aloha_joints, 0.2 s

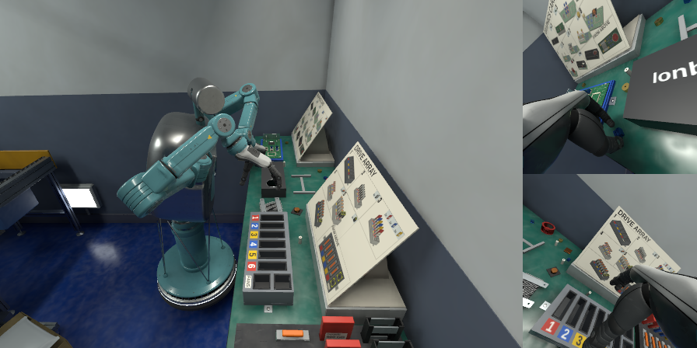R joints 84 119 -22 134 106 -88 47, 339 -419 241, 0 0 -100, 94 -35 0, 96, tips 15 -12 123, 21 106 124, 4 106 125. L joints 133 14 -113 133 85 -97 150, 414 115 24, -7 9 -99, -79 -61 0, 12, tips 15 -28 124, 15 -66 126, 6 -44 74. Torso joints 136. Base. Camera 237 -1116 701, 13 85 -52, 99 -17 -3
[2.315, 0.237, -1.971, 2.322, 1.485, -1.694, 2.625, 0.12, 0.015, -0.028, 0.124, 0.015, -0.066, 0.126, 0.006, -0.044, 0.074, 1.474, 2.072, -0.379, 2.342, 1.846, -1.540, 0.813, 1.00, 0.015, -0.012, 0.123, 0.021, 0.106, 0.124, 0.004, 0.106, 0.125, 0.136, 0.000, 0.000, 0.000]

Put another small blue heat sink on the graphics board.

[2.297, 0.231, -1.988, 2.326, 1.461, -1.688, 2.642, 0.12, 0.015, -0.029, 0.124, 0.015, -0.066, 0.126, 0.006, -0.044, 0.074, 1.474, 2.073, -0.380, 2.343, 1.846, -1.539, 0.813, 1.00, 0.015, -0.012, 0.123, 0.021, 0.106, 0.124, 0.004, 0.106, 0.125, 0.136, 0.000, 0.000, 0.000]
